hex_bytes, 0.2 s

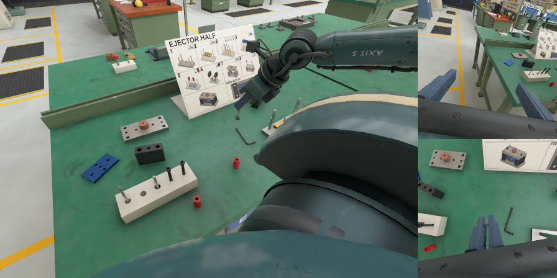R 91 317 459, -42 85 32, 62 1 78, 6. L -450 232 -187, -19 32 93, 98 0 20, 110. Base. Head -46 45. Camera 497, 0 71 71, 100 0 0

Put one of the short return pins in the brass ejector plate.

7679C67946FE7F1986FFF800800800800800800000800800800800800
